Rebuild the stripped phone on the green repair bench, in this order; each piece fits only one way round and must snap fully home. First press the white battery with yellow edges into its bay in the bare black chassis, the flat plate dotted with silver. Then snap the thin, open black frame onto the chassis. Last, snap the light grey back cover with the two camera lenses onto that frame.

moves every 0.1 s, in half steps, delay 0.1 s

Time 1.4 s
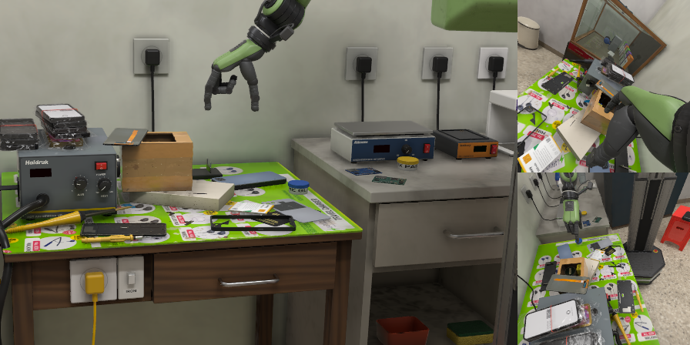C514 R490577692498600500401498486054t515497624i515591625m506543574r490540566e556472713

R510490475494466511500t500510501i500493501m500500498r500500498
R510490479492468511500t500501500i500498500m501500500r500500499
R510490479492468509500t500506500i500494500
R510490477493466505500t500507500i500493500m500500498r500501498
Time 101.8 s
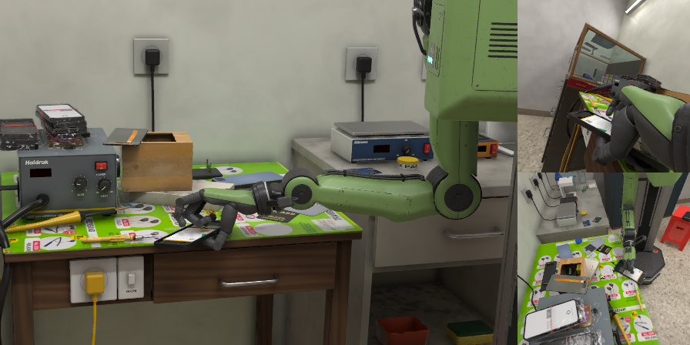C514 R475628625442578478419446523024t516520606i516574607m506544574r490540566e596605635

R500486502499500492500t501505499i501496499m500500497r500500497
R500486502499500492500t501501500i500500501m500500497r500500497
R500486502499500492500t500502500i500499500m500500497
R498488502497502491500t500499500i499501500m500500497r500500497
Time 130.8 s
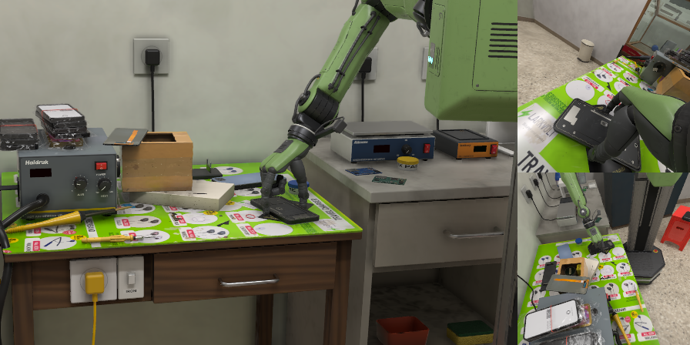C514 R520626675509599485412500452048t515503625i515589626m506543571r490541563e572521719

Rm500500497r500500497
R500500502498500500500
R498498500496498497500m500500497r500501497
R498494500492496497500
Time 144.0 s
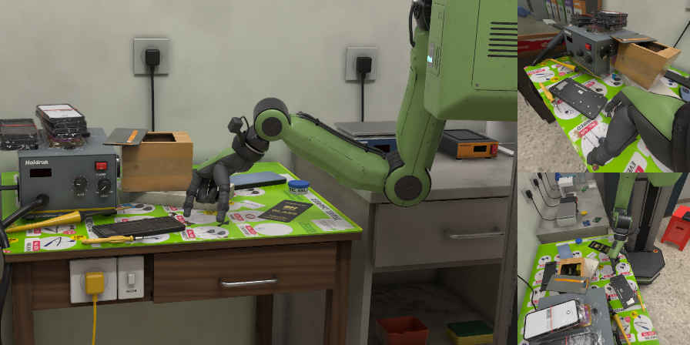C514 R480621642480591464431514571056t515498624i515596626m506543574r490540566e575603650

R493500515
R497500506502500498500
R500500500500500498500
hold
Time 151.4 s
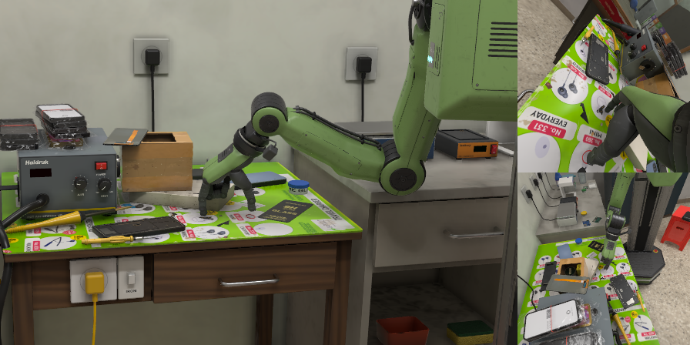C514 R490625662514594530401514502056t515498624i514595626m506543574r490540566e575600660

R495500491
Ri501501500
hold
hold
R502502500
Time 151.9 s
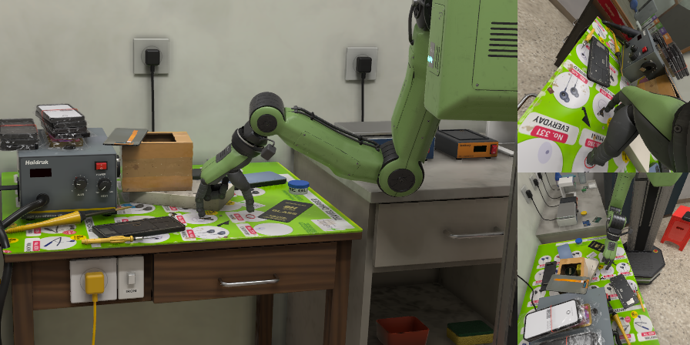C514 R490625661514595529401514502056t515498624i515595625m506543574r490540566e574601659

R504502501
hold
R502502500500500500500i500500501
R501502496i500499501
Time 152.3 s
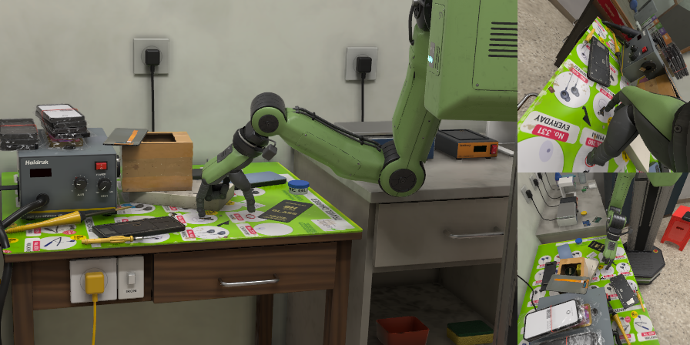C514 R490625661514595529401514502057t515498624i515597625m506543574r490540566e575601659

R500500490498500500500
R500500488496502499500
R498500486496502499500i501498500
R498502486496500499500
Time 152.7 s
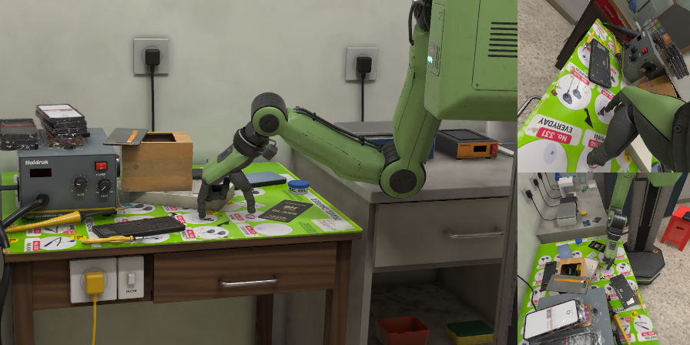C514 R490625659514595527401514502057t515498624i515596626m506543574r490540566e575601658

R498502487
hold
hold
hold
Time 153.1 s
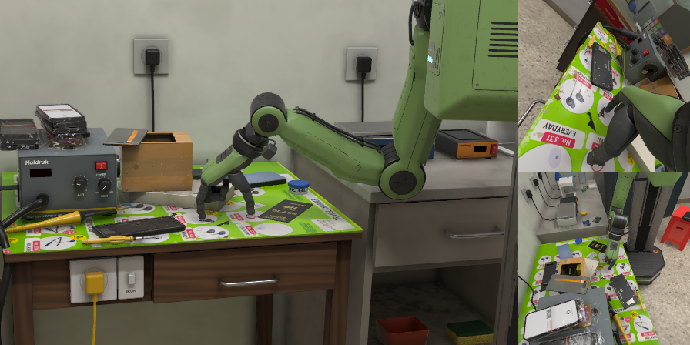C514 R490625657514596526401514502056t515498624i515594625m506543574r490540566e575601656

R498494500498504502500t500506500i500495500
R494490499495508503500
R484492501492516509500i500495500
R477498502488524512500t500505500i500495500
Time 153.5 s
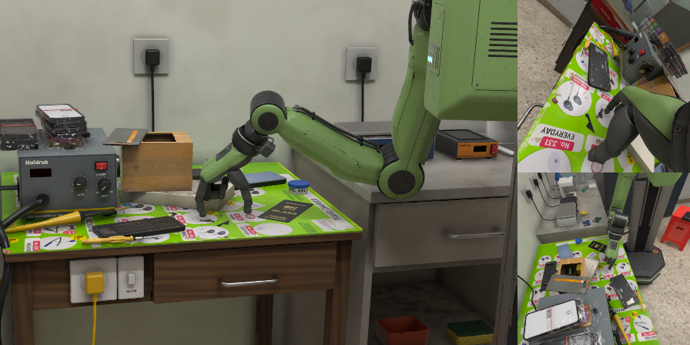C514 R489624657513596524401512505050t515502624i515591625m506543574r490540566e574601656

R473502501485526516500t500505500i500495500
R473504501483526515500t500505500i500495500
R477504502485524514500t500505500i500495500
R481502503488520512500t500505500i500495500
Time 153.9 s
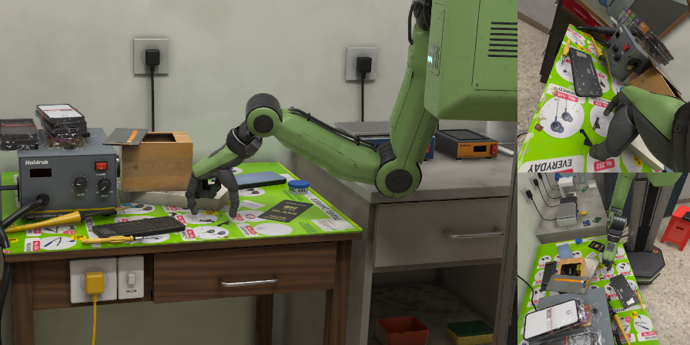C514 R484624657506599511403504522042t515507624i515585625m506543574r490540566e573601657

R489500502492512509500t500504500i500495500
Rt500504500i500495500
Rt500503500i500495500
Rt500504500i500495500
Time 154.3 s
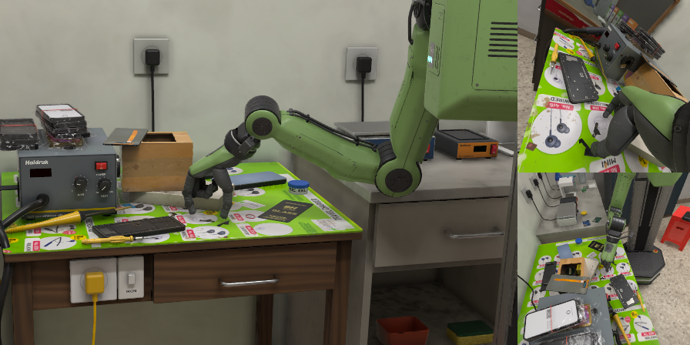C514 R481625657501600505405500531033t515513624i515578625m506543574r490540566e573601658

Rt500504500i500495500
Rt500504500i500495500
Rt500504500i500495500
Rt500504500i500495500
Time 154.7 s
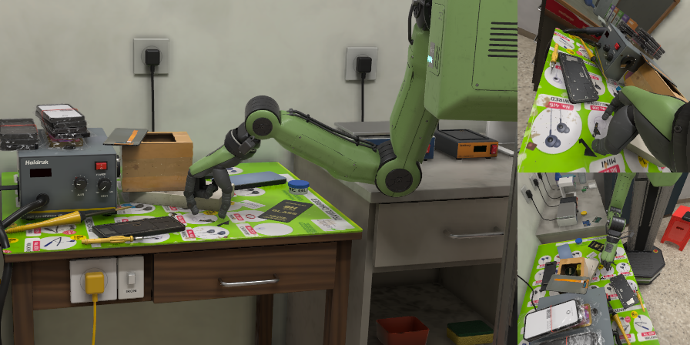C514 R481625657501600505405500531026t515517624i515573625m506543574r490540566e573601658

Rt500504500i500495500
Rt500504500i500495500
Rt500504500i500495500
Rt500504500i500495500
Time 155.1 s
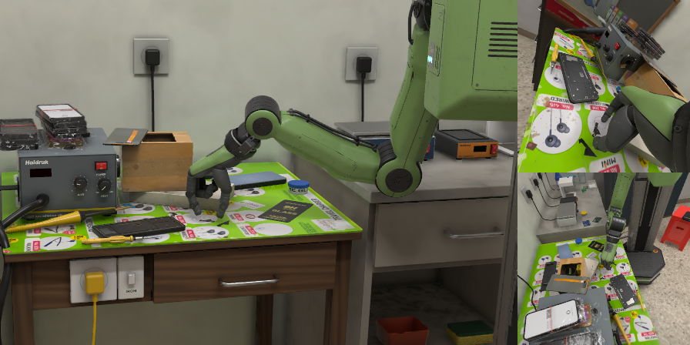C514 R481625657501600505405500531019t515521624i515568626m506543574r490540566e573601658

Rt500504500i500495500
Rt499504500i500494500
Rt500505500i501494500
Rt500505500i501494500
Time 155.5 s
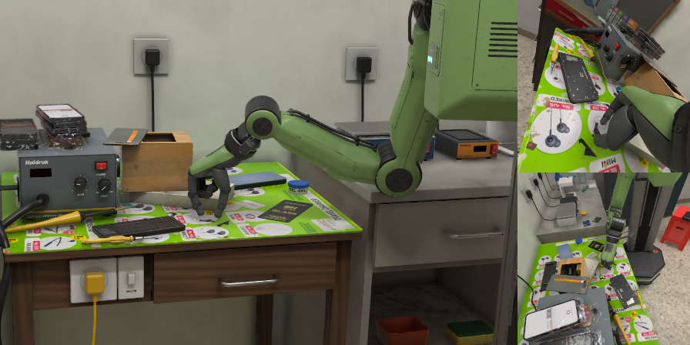C514 R481625657501600505405500531011t515526624i515561626m506543574r490540566e573601658

Rt500505500i501494500
Rt500505500i501494500
Rt500505500i501494500
Rt500505500i500496499
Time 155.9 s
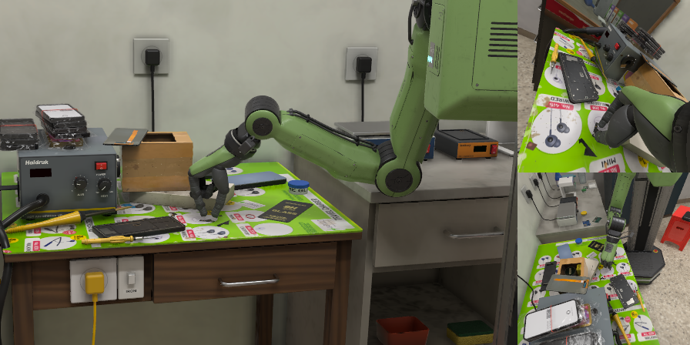C514 R481625657501600505405500531002t515532624i516555626m506543574r490540566e573601658

Rt500505500
R500504498t500505500
R501508496500498498500t500506500
R500506498502496498500t500507500
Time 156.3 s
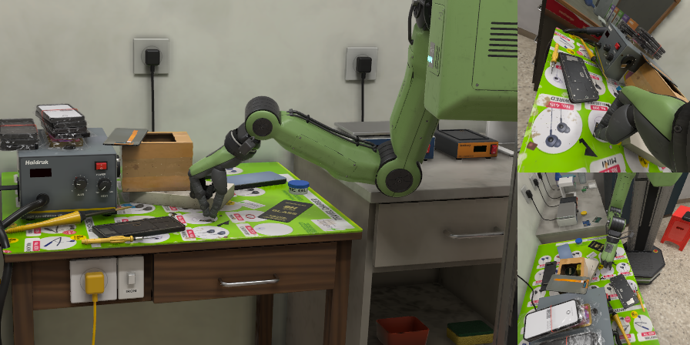C514 R481625657501600505405500531000t515536625i517548625m506543574r490540566e573601658

Rt500503499i500501500
R500500500500500500500i500502501
Rt500502499
Rt500504499i500501500
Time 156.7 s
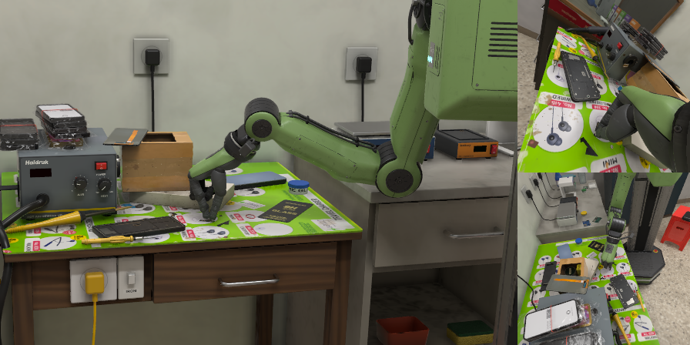C514 R481626657502600505404500529000t515537625i517549625m506543574r490540566e573601658

Rt500507498i500496499m500500498r500500499
R498502500500500498500t501512496i501490496m500500497r500500497
R496504501501500494500t501504499i500499500m500500497
R493506503501500492500t501506499i501496499m500500497
R493506503501500492500r500501498
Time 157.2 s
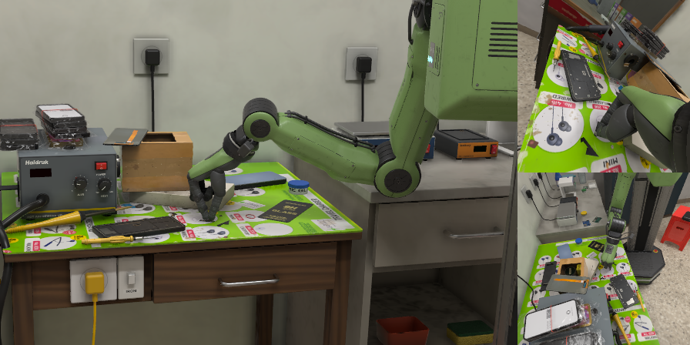C514 R481626657504600505404502529000t514539624i517550625m506544571r490540563e572601657

R498506502t502511496i502490496m500500498
Rt502515495i502487495m500500497r500501498
Rt503518493i503483493m500500497r500500497
Rt502518493m500500497r500500497
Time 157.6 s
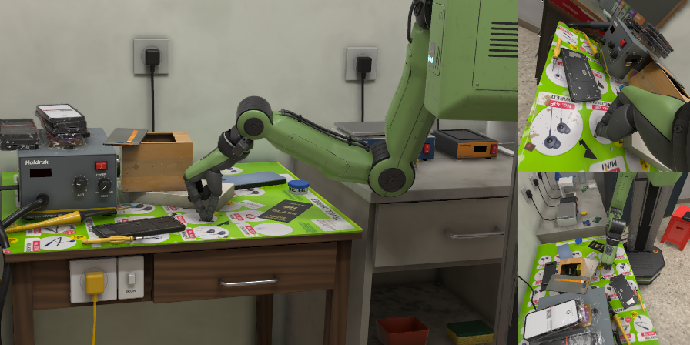C514 R480626657507600506405505529000t515540625i517550625m506544569r490541562e569600657

Rt502506498i501496499m500501498r500501498
Rt501502499i500499500m500500501r500500501
R502504502500500500500t501503499m500500504r500500504
R504502501499500506500t502511497i501491497
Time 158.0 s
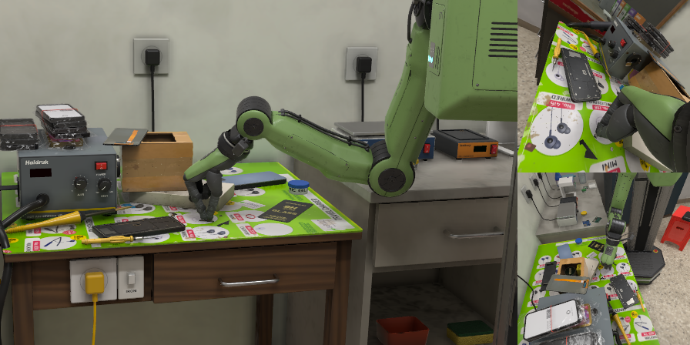C514 R480626657507600506405505529000t514539625i517549625m506544566r490542559e569600657

R506498501500500510500t503518493i503484493m500500501r500500501
R506498501501500508500t503513495i502489495m500500501r500499500
R502498500t502504498i500499499m500500503r500499502
Rt502498500i499506500m500500505r500499504
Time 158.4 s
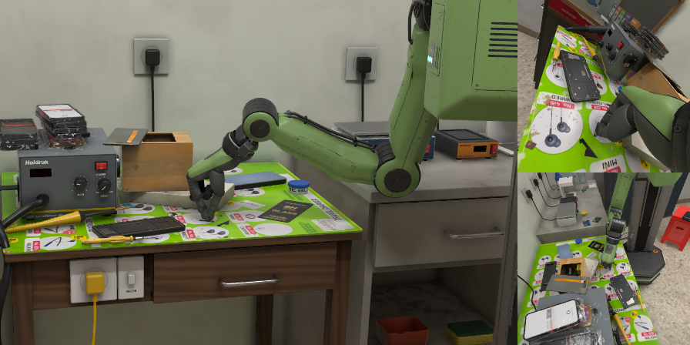C514 R481626657502600506404501529000t513540624i517549625m506544569r490541562e573601658

R500500498500500500500t501497501i499506501r500500504
R500500498
hold
Ri500501500
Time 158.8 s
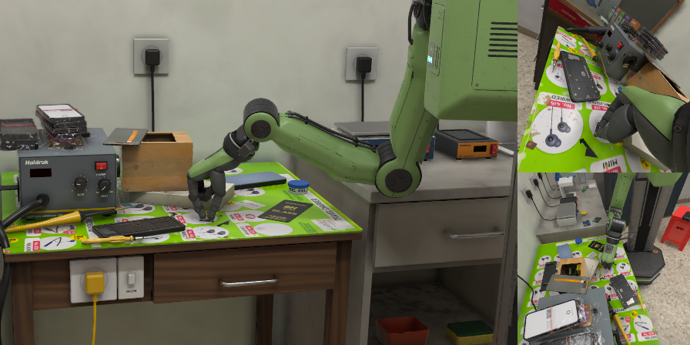C514 R481626657502600505404500529000t514537625i516556626m506544574r490540566e573601658

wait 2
R502502500497504504500
R504506501495508505500
hold
Rt501500500
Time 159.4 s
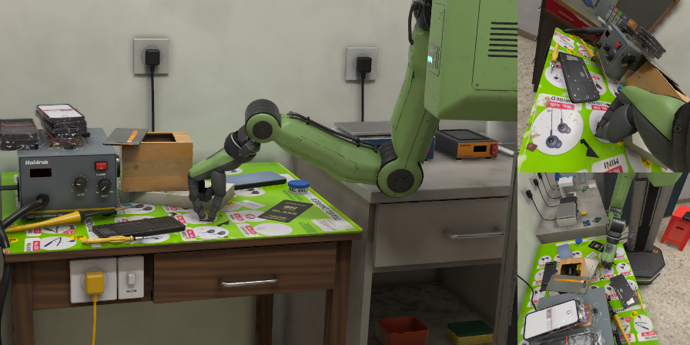C514 R481626657500600503405499532000t514538625i516556626m506544574r490540566e574601658

hold
Rt501499500
hold
hold
Rt501498500
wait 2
R498504500507488497500
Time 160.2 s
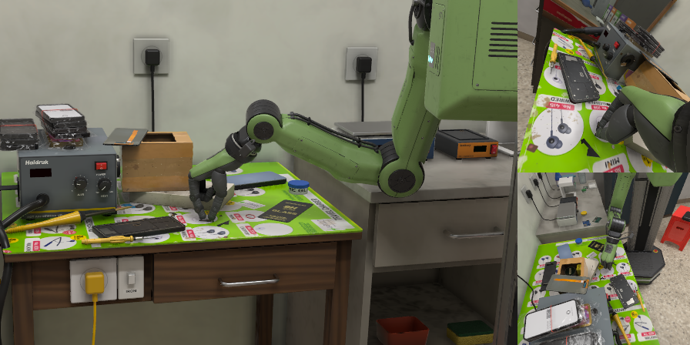C514 R481626657499600503405498532000t515537624i516556626m506544574r490540566e574601658

R498502498515476495500t501499500
R499502496519470493500
R499502494519470495500i500501500
R501502494519470497500
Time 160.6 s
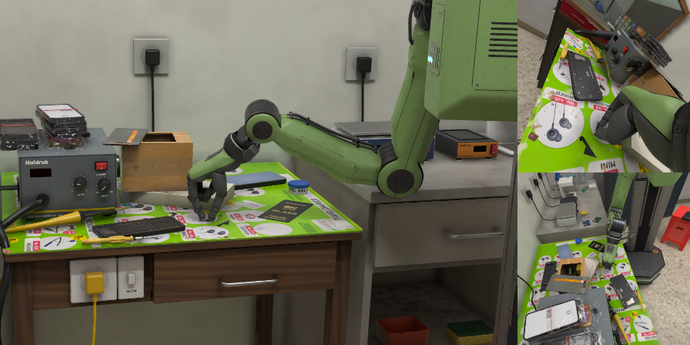C514 R481626657501599512402499519000t516537624i516556626m506544574r490540566e574601657

R501502494518468499500t500501500
R501504494520468499500t499501500
R501504494520470501500
R501504494518474501500t500504499i501495499m500500499r500500499
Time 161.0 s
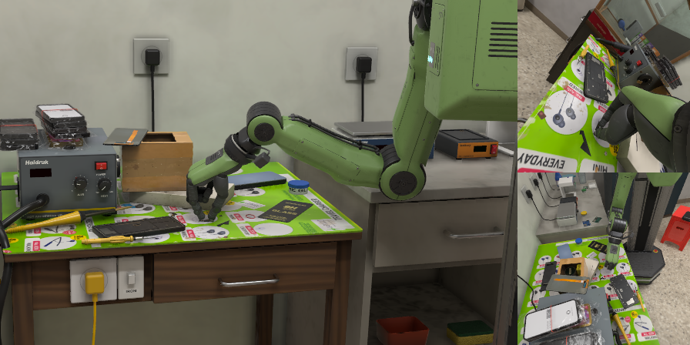C514 R481626656498596526400499495000t516537624i516556625m506544574r490540566e575602655

R501504496514478500500t501508497i502491497m500500497r500500497
R500502498508488501500t500499500i500501500m500500501r500499500
Rm500500501r500500501
hold
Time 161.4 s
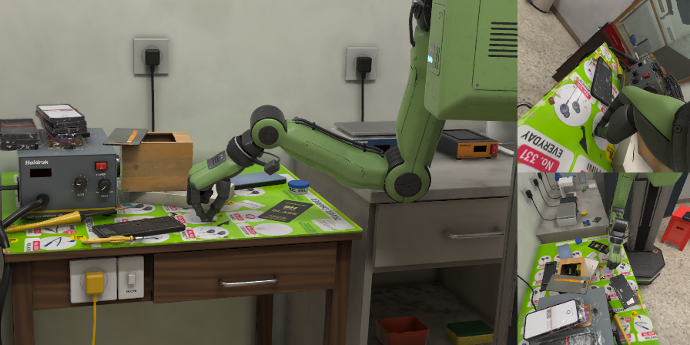C514 R481626655492593535402499480000t515540623i517552624m506544572r490540564e577602654

R500502500t500499501i499504501
Ri499503501
R500500500
R500494500498504500500
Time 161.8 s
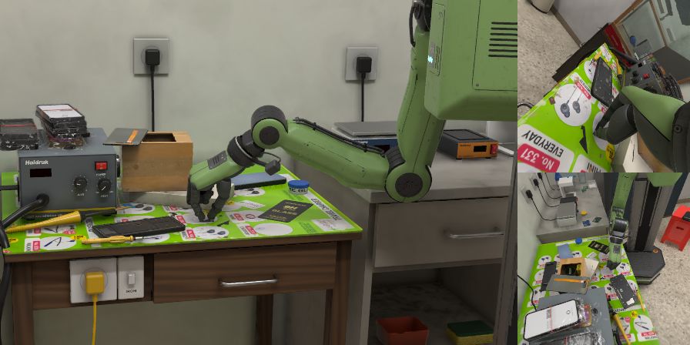C514 R481626655491593535402499480000t515538624i516556625m506544574r490540566e577602654

R500490502492510501500
R500492502485520504500i500499500
R500496502481526503500
R499500504479528502500
